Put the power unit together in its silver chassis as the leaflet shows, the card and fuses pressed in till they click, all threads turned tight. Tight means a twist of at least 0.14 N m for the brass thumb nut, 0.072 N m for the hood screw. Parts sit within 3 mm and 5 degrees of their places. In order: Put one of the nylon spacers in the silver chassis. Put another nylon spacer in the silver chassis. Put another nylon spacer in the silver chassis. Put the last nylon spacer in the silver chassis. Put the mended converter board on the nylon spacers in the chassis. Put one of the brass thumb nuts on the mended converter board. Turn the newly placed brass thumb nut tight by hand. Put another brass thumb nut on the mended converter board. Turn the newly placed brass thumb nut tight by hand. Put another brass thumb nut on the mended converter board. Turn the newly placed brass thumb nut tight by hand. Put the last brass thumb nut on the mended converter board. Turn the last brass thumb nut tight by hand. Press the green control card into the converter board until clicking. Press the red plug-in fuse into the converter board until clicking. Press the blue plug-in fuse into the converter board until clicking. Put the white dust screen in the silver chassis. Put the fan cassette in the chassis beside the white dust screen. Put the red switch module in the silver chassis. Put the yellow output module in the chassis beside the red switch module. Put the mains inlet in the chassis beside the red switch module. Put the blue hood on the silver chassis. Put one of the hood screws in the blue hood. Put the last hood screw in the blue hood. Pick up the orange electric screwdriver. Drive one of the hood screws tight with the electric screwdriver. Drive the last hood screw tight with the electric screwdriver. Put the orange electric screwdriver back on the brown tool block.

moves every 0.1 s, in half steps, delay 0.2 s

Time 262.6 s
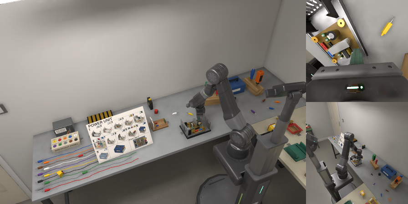C541 R561853589500600500514500599000e576712549

R500506500500528500500
hold
hold
R500500500500492502500
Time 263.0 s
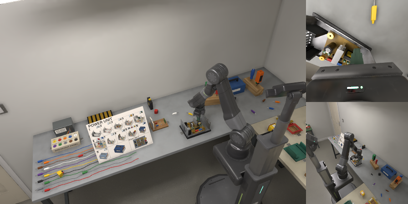C541 R561853589500600500554500584000e576712549

R500496500500476502500
R500494500500440500500
R502496498500404500500
R502498498500386500500
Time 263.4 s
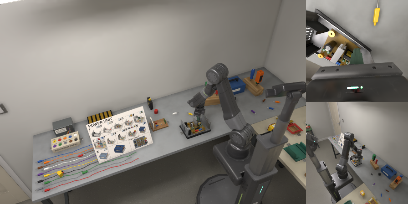C541 R561853589500600500542501591000e576712549

R502498498500382500500
R502498498500380500500
R502500498500380500500
R502500498500382500500
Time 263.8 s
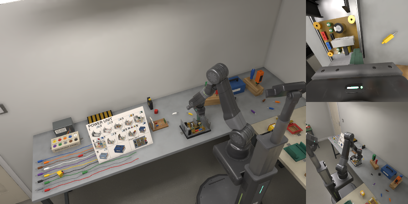C541 R561852589500600500462500592000e576712549

R500500498500382500500
R500498500500380500500
R502498500500380500500
R502500500500382500500
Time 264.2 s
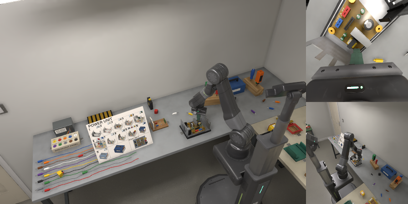C541 R561852589501600500405501530000e576712549

R502500498500382500500
R502500498500380500500
R502498498500380500500
R502498500500382500500
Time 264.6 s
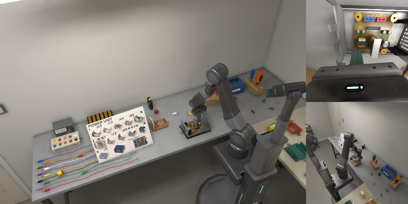C541 R561852589500600500416501446000e576712549

R500498500500382500500
R500500498500380500500
R500500498500380500500
R502500498500382500500
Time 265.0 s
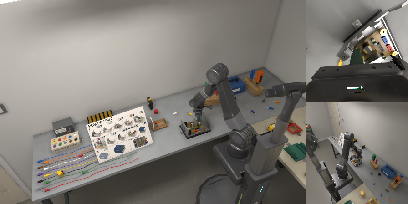C541 R561852589500600500488500401000e576711549

R502498500500382500500
R502498500500380500500
R500498498500380500500
R502500498500382500500
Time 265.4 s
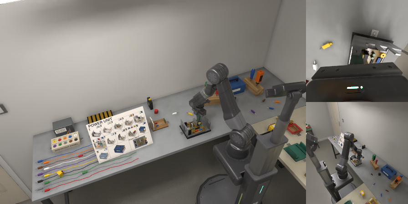C541 R561852589500600500569500427000e576711549

R502500498500382500500
R502500498500382500500
R500502498500390502500
R500506498500438502500
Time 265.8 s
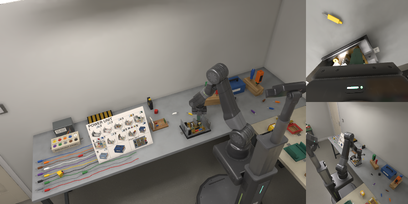C541 R561852589500600500600500495000e576712549

R502506500500498500500
R502506500500558500500
R502506500500598500500
R502506500500618500500
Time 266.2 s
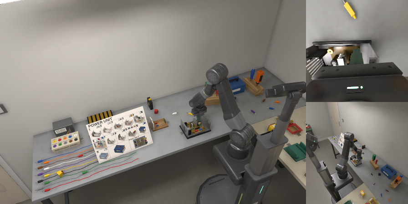C541 R560853589500600500594500535000e576712549

R502506500500622500500
R502506500500622500500
R502506498500622500500
R502506498500622500500
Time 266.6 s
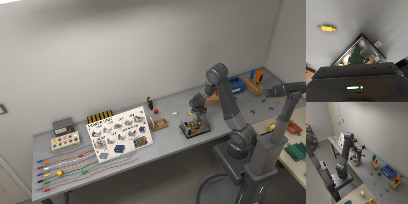C541 R560853589500600500589500454000e576712549

R502506498500622500500
R502506498500622500500
R502506498500620500500
R502506498500620500500
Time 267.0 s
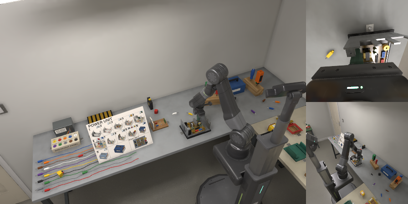C541 R561853589500600500532500405000e576712549

R502506498500622500500
R502506498500622500500
R500506498500622500500
R500508498500622500500
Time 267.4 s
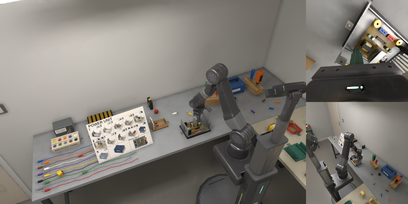C541 R561853589500600501439501421000e576712549

R500512498500622500500
R500514500500622500500
R500518500500622500500
R500520502500622500500
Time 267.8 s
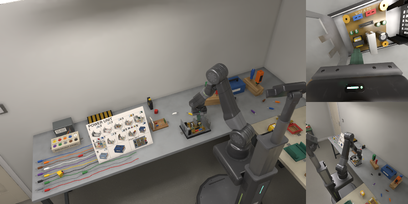C541 R561853588500600500400500496000e576712549

R502524502500622500500
R502524502500624500500
R502524500500624500500
R502524500498624500500
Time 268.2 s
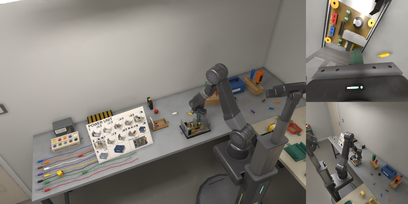C541 R560853588500600500433500574000e576712549

R500524500500624500500
R502524500500624500500
R502524498500614500500
R500524500500574500500
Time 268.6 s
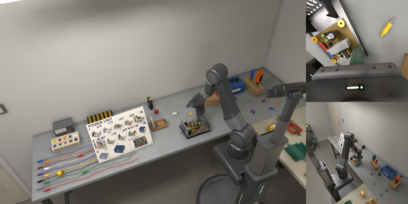C541 R561853589500600500514500599000e576712550

R498524498500532500500
hold
hold
R498514500500502500521
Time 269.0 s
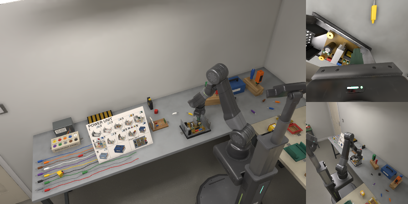C541 R561853589500600500554500584000e576712550

R498500500
R498474500
R500442500
R502418498
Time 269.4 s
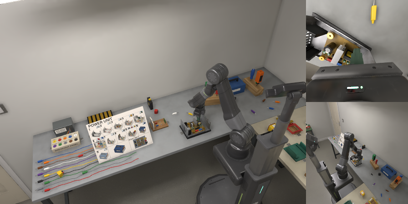C541 R561852589500600500554500584004e576712549

R506406499
R500416498500496500500
R490436499500488500500
R472462502498470500500
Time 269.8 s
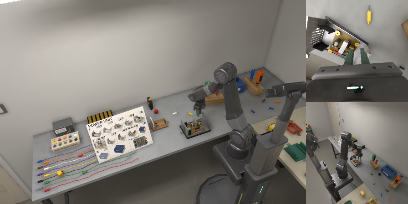C541 R561835589500600500554500584021e585705539

R454482502498450500500
R434498502500430500500
R419504503500416500500
R411506503500406500500
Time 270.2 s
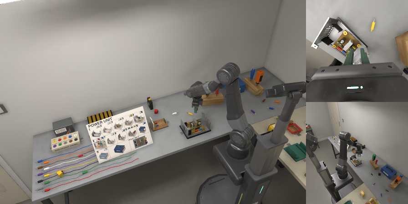C541 R553828589500600499529500596021e588702535

R409506502500402502500
R409506502500400502500
R409508502500400500500
R407514504500400500500
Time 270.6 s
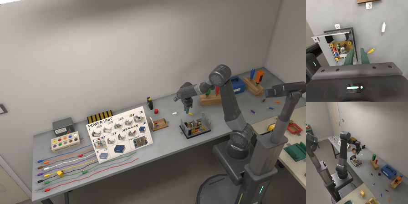C541 R534830590500600500461500592021e578707537

R409520504500400502500
R411524505500402502500
R417524503500406502500
R426522502500418500500
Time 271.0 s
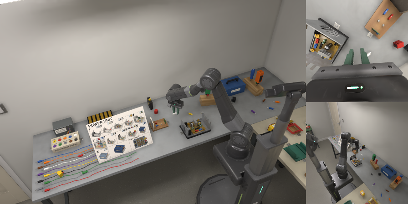C541 R516832591501600500413501550021e565714540

R436520501500430500500
R450516500500442502500
R464512501500456502500
R476506502500470500500
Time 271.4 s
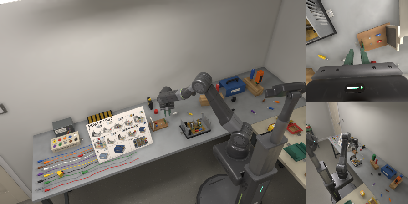C541 R498838591501600500401501485021e554722542

R486504501500482500500
R496500500
R500498498500498502500
hold
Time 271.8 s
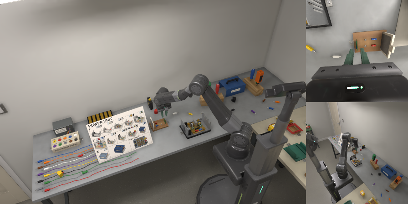C541 R493840592501600500406501466021e549726543

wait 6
R504498498
hold
hold
hold
R502506498500500500493
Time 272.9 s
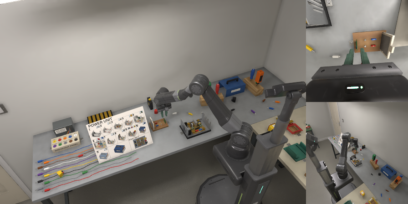C541 R493840592500600500406500465021e550726543

R502516498
R504530498
R504540498
R504540498
R502534498
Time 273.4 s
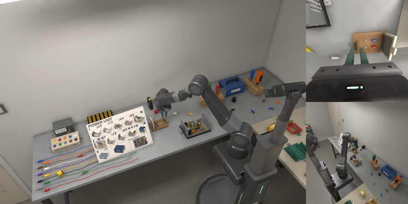C541 R493843591500600500406500465014e548727544

R502524498
R502516498
hold
R502500500
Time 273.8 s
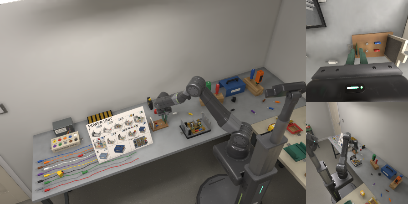C541 R493850591501600500406500465014e545731545

hold
hold
R502498498500500500486
hold
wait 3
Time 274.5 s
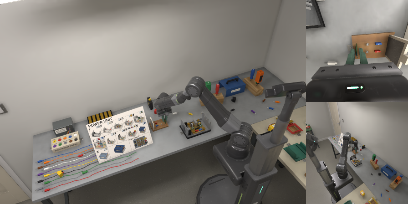C541 R493852591500600500406500465014e545732545

hold
hold
hold
R504488500
R504474500
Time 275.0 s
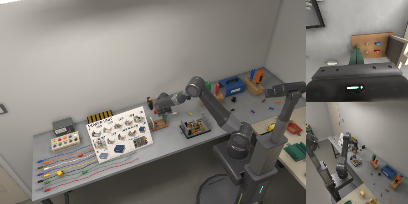C541 R493852591500600500406500465000e545732545

R504452498
R504436498500502500500
R514428495500510500500
R529432488500520500500
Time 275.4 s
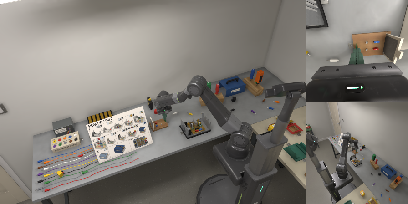C541 R494845591500600500406500466000e547729544

R554438480500536500500
R577442472500552500500
R595444466500568500500
R608448461500578498500
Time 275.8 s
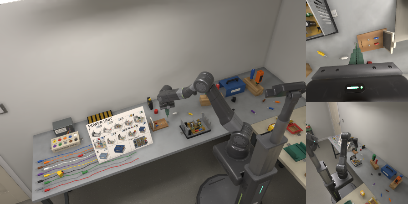C541 R501832589500600500401500485000e556720540

R618462458500584498500
R622476456500586500500
R618488458500584500500
R610492461500578500500
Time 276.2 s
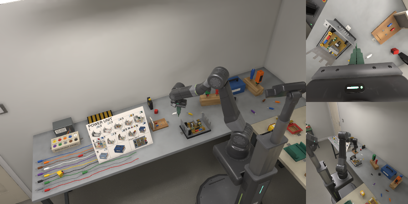C541 R525822580500600500409500542000e574706532

R595494466500570498500
R583496469498560498500
R566504475498548500500
R552516482500536500500
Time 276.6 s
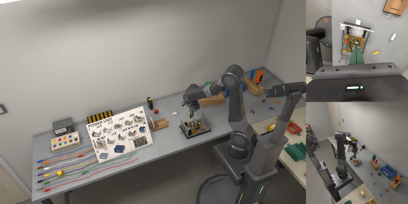C541 R544821573500600500440500580000e591699524

R531536489500522498500
R514556495500510498500
R504568498
R502570500
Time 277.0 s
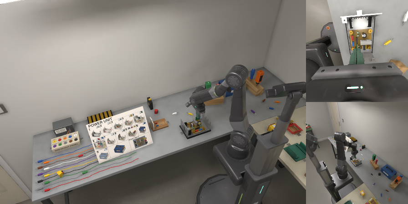C541 R556826569500600500465501594000e596698522

R502562500
R500552500
R502536498
R502522498
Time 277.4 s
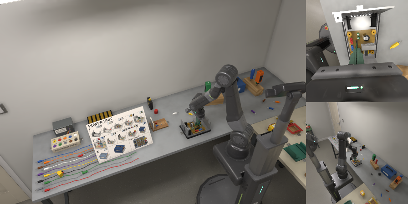C541 R556840569501600500466501594000e584702529

R502510500
hold
hold
hold
